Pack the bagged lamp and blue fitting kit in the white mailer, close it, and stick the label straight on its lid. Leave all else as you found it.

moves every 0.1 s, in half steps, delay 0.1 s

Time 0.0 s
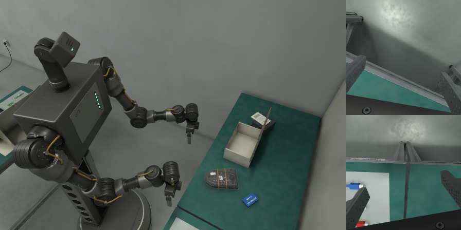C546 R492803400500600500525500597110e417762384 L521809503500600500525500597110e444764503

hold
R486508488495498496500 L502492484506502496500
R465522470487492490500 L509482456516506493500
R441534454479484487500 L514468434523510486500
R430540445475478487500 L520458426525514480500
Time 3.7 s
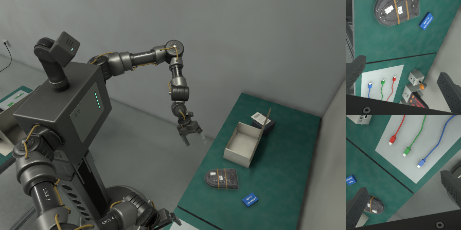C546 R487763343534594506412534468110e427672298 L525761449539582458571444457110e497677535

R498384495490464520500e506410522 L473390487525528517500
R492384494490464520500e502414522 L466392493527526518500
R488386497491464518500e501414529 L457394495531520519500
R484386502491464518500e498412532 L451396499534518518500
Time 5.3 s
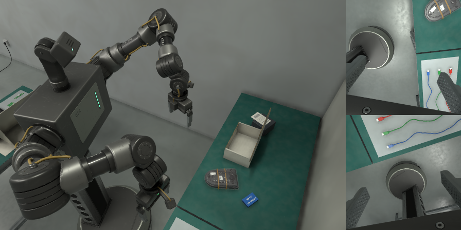C546 R480707343500600500443500418110e425625315 L503711448500600500565500424110e486624506

R496500498 L498500499
hold
hold
hold
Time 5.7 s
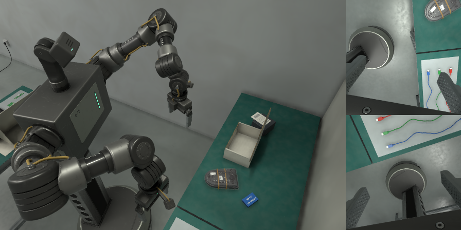C546 R479707342500600500443500418110e425625315 L503711447500600500565500424110e486624506

hold
hold
B500500504
B500500511
B500500519
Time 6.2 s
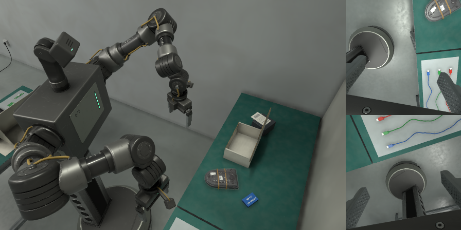C546 R480707343500600500443500418110e425625315 L503711448500600500565500424110e486624506

B500500526
R502498505 L500500504 B500500533
B500500540
R500500504 B500500547
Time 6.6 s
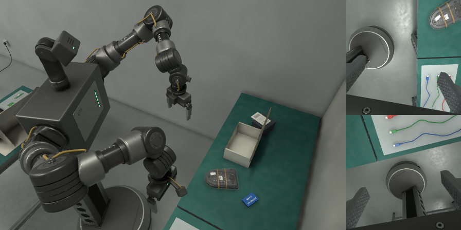C546 R487707350500600500449500414110e434625319 L502711457500600500570500429110e481624514

B500500552
L499500502 B500500558
B500500563
L498500504 B500500568
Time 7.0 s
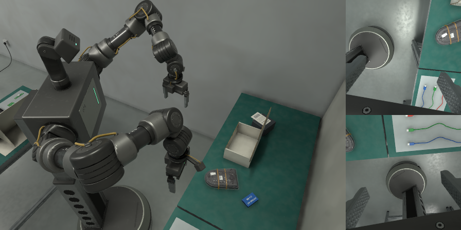C546 R502707372500600500465500406110e453625330 L498711479500600500582500442110e470624530

R501498503 B500500572
B500500576
B500500579
R497500501 B500500582
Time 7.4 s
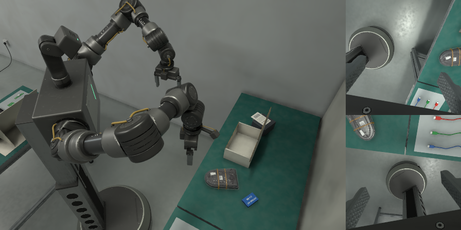C546 R515707402500600500486500401110e475625350 L487711506500600500592500461110e449624548

B500500584
B500500585
L497498501 B500500585
B500500584
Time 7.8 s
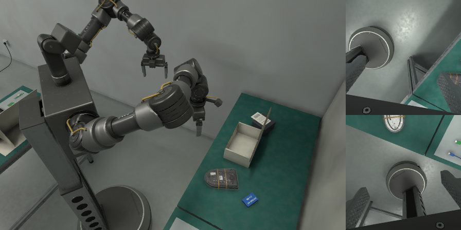C546 R521707438500600500511500401110e496625378 L468711532500600500599500486110e421624564

B500500583
B500500584
B500500581
B500500578
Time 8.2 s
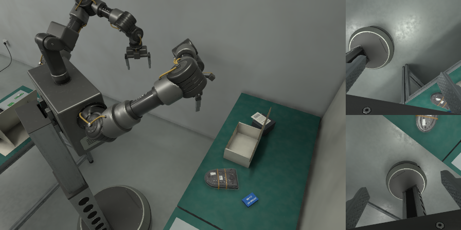C546 R518707475500600500536500407110e509625410 L443711553500600500599500511110e390624572

B500500574
L501500498 B500500571
B500500567
B500500562
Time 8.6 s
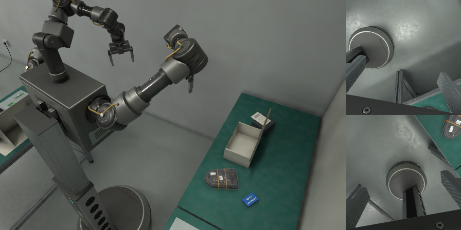C546 R508707506500600500555500417110e513625441 L418711565500600500595500532110e361624572

B500500556
B500500550
R502500496 B500500544
B500500538
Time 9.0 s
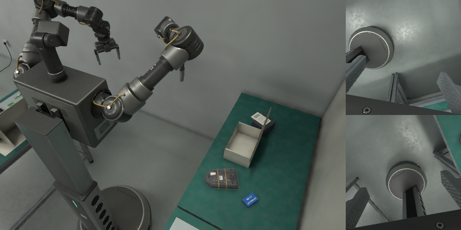C546 R496707526500600500568500427110e511625465 L398711571500600500588500547110e340624568

B500500531
L503500499 B500500524
L503500499 B500500516
R503500497 L505500498 B500500509
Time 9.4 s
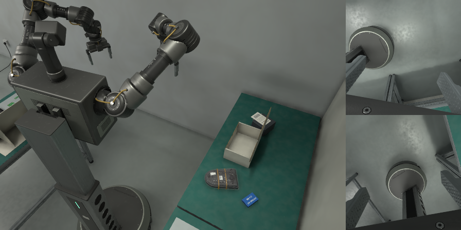C546 R488707536500600500574500433110e509625478 L387711572500600500584500555110e328624564

R503500497 B502500503
L503498499 B508500500
B517500499
B527500500
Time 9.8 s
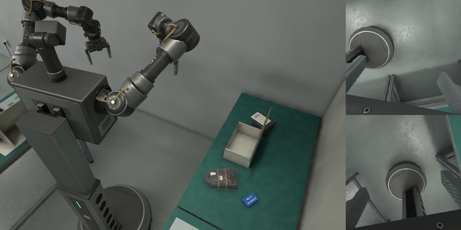C546 R488707538500600500575500434110e509625481 L387710573500600500583500555110e327624564

B535500500
B544500500
B551500500
B556500500
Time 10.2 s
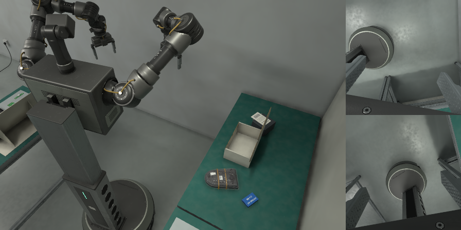C546 R494707554500600500575500434110e514625495 L392711590500600500583500555110e332624578

B561500501
B565500501
B567500501
B568500500
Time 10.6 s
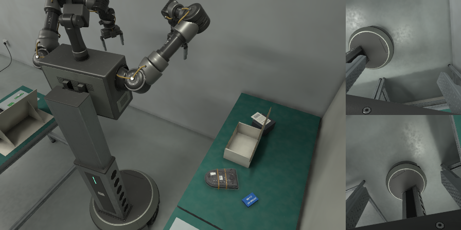C546 R504707579500600500575500434110e523625519 L402710614500600500583500556110e341624601

B566500500
B563500501
B559500501
B554500500
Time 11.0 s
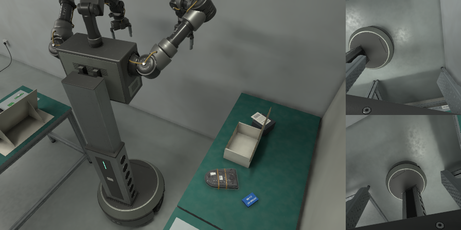C546 R514707607500600500575500434110e533625546 L412711641500600500583500556110e351624628

B547500500
B540500501
B532500501
B523500500
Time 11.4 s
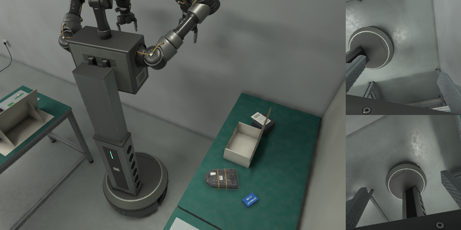C546 R520707623500600500575500434110e541625565 L418711658500600500583500556110e358624647

B513500500
B505500499
B502500495
B503500488
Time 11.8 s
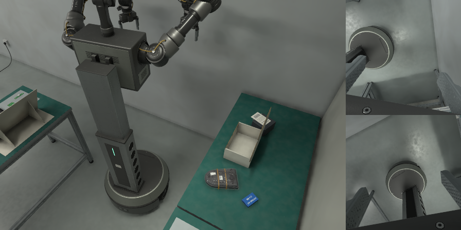C546 R522707629500600500575500434110e543625572 L420711664500600500583500556110e360624654

B506500481
B508500475
R507504505 L507504505 B511500469
B513500462
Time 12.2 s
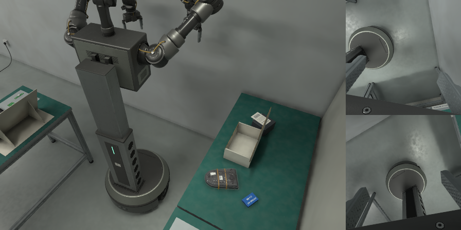C546 R528707624500600500571500430110e546625567 L429711665500600500586500551110e367624658

R502498496 L503498497500502500500 B515499456
L502498496 B517499450
B519499446
B521499440
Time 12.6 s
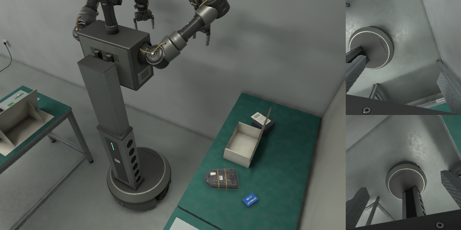C546 R542707613500600500561500421110e551625555 L450711667500600500593500538110e386624668

R504502502 B522499436
R502502501500502500500 B524498431
B526498427
R500500496 L502498496 B527498424
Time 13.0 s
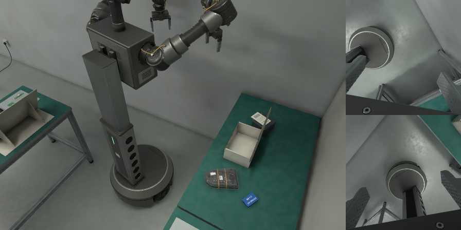C546 R560707594500600500543500410110e557625536 L479711666500600500598500518110e416624679

R502500496 B527498422
B528498420
R499498497 B529498417
B529498416
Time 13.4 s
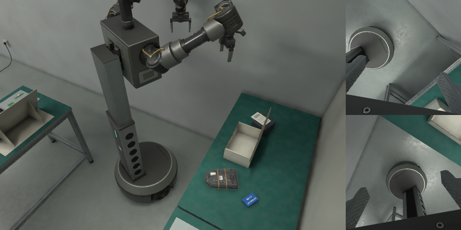C546 R575707567500600500520500402110e558625512 L514711656500600500600500495110e455624683

B530497414
B530497414
B530497416
B529497417
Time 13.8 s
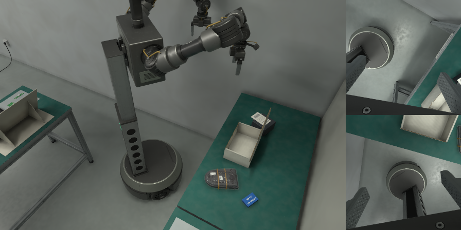C546 R584707535500600500494500400110e553625485 L548711636500600500595500469110e497624678

B529498419
B528498421
B528498420
B526498423
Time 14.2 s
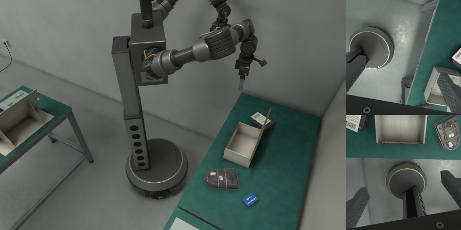C546 R584707507500600500473500404110e542625463 L571711614500600500586500449110e536624663

B525498428
B524498431
B523498436
B521498441
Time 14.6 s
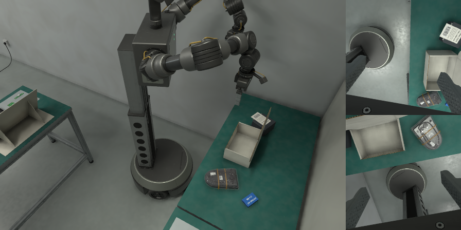C546 R579707478500600500452500412110e528625445 L590711586500600500573500431110e566624642

B519498446
R500498504 B517498451
B515499456
R499500502 B513499463
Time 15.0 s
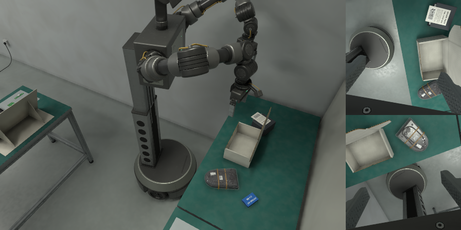C546 R570707457500600500437500422110e515625434 L600711560500600500559500419110e585624621

L498500504 B511499467
B509499474
B506499480
R501498503 L498498504 B504499487
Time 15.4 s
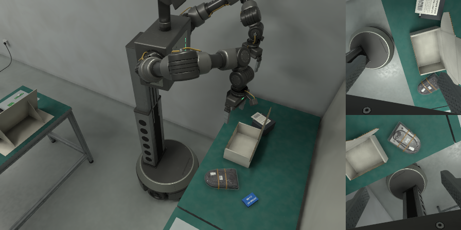C546 R564707447500600500430500428110e506625428 L603711547500600500552500414110e595624608

R500498504500498500500
hold
hold
L499500502
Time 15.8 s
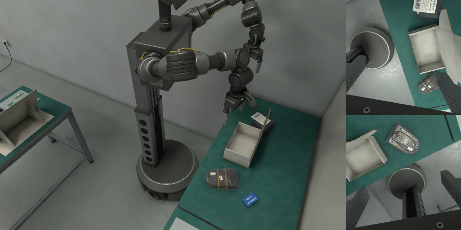C546 R563707446500600500430500429110e505625428 L603711545500600500550500414110e597624606

hold
hold
B500500500
R500504500 L500504500
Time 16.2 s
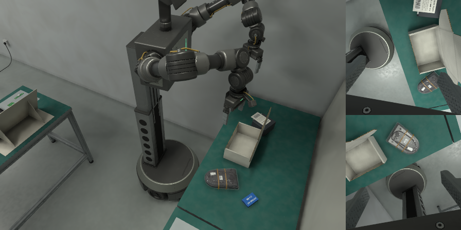C546 R563707445500600500430500429110e505625428 L603711545500600500550500414110e597624606

R499512502e500512500 L499512502e500512500
R499520502e500522500 L499520502e500522500
R500528500e499530502 L500528500e497530501
R501534498e499534502 L501534498e498534499
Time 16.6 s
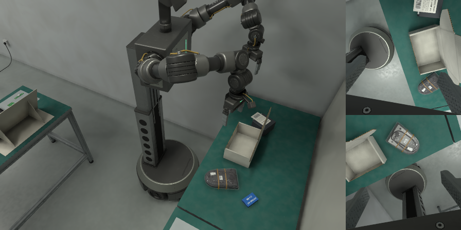C546 R563710446500600500430500429110e505627427 L603714545500600500550500414110e597626605

R500542500e500542500 L500542500e500542500
R500548500e501548498 L500548500e502546501
R500554500e502552496 L500554500e504552500
R500554500e502550496 L500556500e504552500
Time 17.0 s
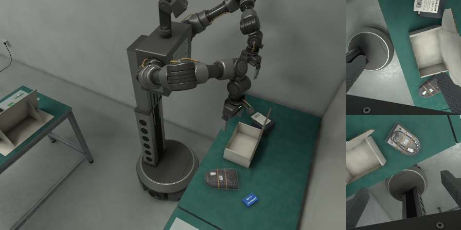C546 R563719445500600500430500429110e505635427 L603722545500600500550500414110e597634605

R500548500e501546498 L500548500e502548501
R500546500e500546500 L500546500e500544500
R499546502e500546500 L499544502e500544500
R499546502e500546500 L499544502e500544500
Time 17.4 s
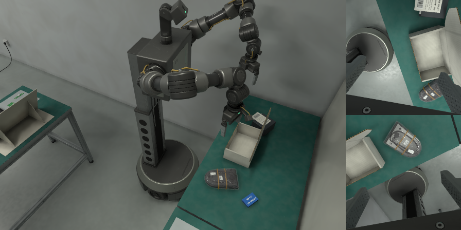C546 R563728445500600500430500429110e505645427 L603731545500600500550500414110e598644605

R500542500e499544502 L499542502e499544502
R500544500e499544502 L500544500e500546500
R500546500e500546500 L500546500e500546500
R500544500e500546500 L500546500e500544500
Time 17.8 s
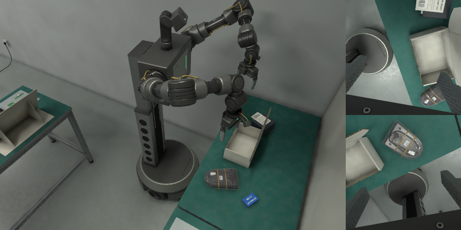C546 R563738446500600500430500429110e505654427 L603741545500600500550500414110e597653605

R498546499e500546500 L500546500e500546500
R500544500e498546499 L500544500e500546500
R499544502e500544500 L500544500e500546500
R500542500e500544500 L498544499e500544500
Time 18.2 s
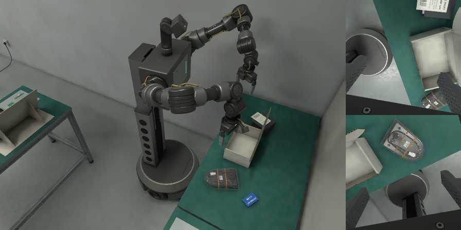C546 R563747445500600500430500429110e505663427 L603750545500600500550500414110e598662605

R500542500e500542500 L500542500e500542500
R500542500e500544500 L500542500e500542500
R500544500e500544500 L500542500e500542500
R500544500e500544500 L499542502e500544500
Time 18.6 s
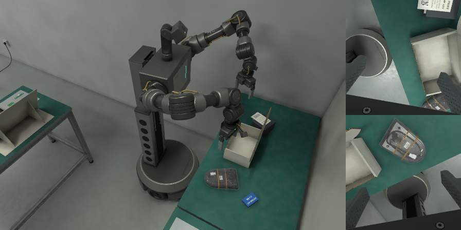C546 R563755445500600500430500429110e505672427 L603759545500600500550500414110e598671605

R500546500e500544500 L499546502e500544500
R499544502e500544500 L500546500e500546500
R499542502e500544500 L500544500e500544500
R500540500e500542500 L500540500e500542500
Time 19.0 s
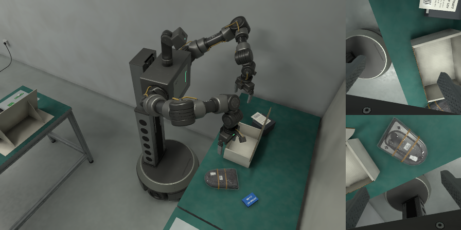C546 R563764446500600500430500429110e505680427 L603768545500600500550500414110e598680605

R500540500e500542500 L498540499e500540500
R498544499e500542500 L498542499e500542500
R500542500e498542499 L500542500e500542500
R500542500e500542500 L500542500e500544500
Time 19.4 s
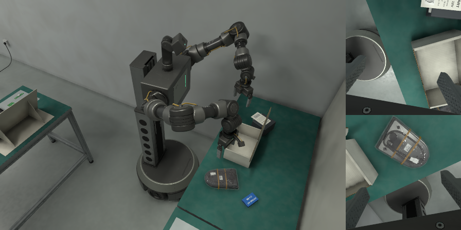C546 R563772446500600500430500429110e505689427 L603775545500600500550500414110e598688605

R500542500e500544500 L500542500e500544500
R500542500e500544500 L499544502e499544502
R500544500e500544500 L499544502e499544502
R499544502e500544500 L500544500e500544500
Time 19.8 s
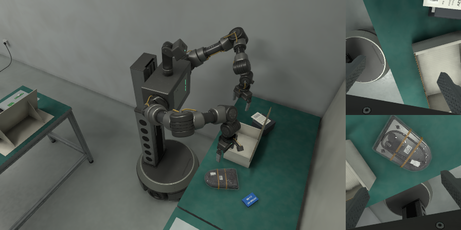C546 R563781445500600500430500429110e505697427 L603785545500600500550500414110e598697605

R499544502e500544500 L500544500e500544500
R500542500e500544500 L500544500e500544500
R500544500e500544500 L500542500e500544500
R500542500e500544500 L500542500e500544500
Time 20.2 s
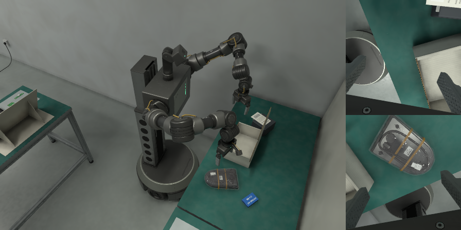C546 R563790446500600500430500429110e505706427 L603794545500600500550500414110e598705605

R500540500e497540501 L500540500e497540501
R500532500e497538503 L500534500e495538502
R500526500e497530503 L500526500e496530500
R499518502e499520502 L500516500e497520501
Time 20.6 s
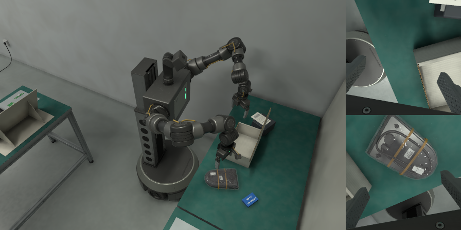C546 R563797445500600500430500429110e505714427 L603800545500600500550500414110e597713605

R499510502 L500508500
hold
hold
hold
R499504497500496500500 L510500506
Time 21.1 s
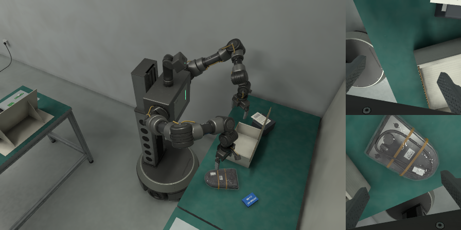C546 R563799446500600500430500429110e505717428 L603802545500600500550500414110e597716605

R497508497500490500500 L526498515
R493516495500480500500 L552492530
R489522495500470500500 L574488541
R488526493500464500500 L590484550
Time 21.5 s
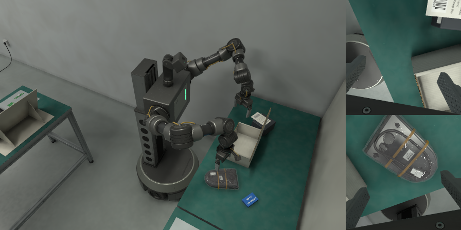C546 R562800445500600500435500424110e504717427 L608802548500600500550500413110e597716608

R486528492500462500500 L597484553
R487528490500460500500 L597484553
R487528490500460500500 L589486547
R489528491500460500500 L565488536
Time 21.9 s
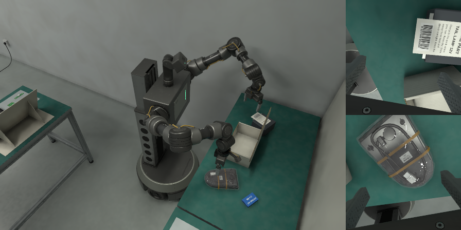C546 R560806443500600500460500408110e503720424 L629798559499600500550500414110e598717613

R486530492500462500500 L544492525e496496494
R488528493500464500500 L521496511
R488524493500466500500
R492518494500474500500e495502496
